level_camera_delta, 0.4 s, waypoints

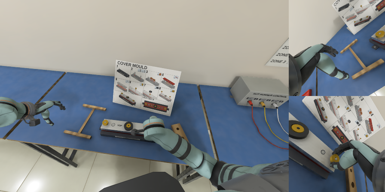R 49 575 296, 0 100 0, 20 0 98, 23, tips 9 21 104, 21 54 105, 7 59 106. L -392 477 305, 6 100 3, -12 4 -99, 70, tips 13 2 104, 20 -81 105, 5 -81 106. Base. Head -16 45. Camera 648, 1 74 67, 100 -2 0

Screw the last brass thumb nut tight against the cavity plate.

R503500500500501500506t500497500i499504500m501503500 L501499500500500500500t500500500i500499500m500500500 B500500500
